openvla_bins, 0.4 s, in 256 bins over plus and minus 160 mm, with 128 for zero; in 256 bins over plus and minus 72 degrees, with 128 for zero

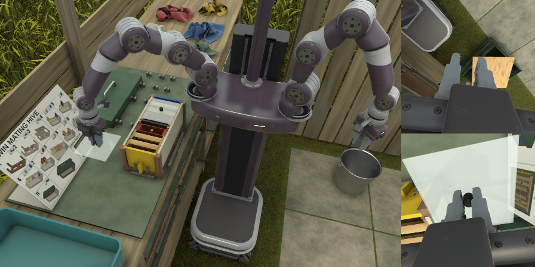R -402 34 1267, -4 69 73, -96 -23 16, 15. L 582 39 1195, -2 68 73, 40 68 -62, 24. Base. Camera 1151, 3 -68 -73

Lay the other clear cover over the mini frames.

195 110 143 128 129 127 0 128 128 128 128 128 128 65 128 128 128
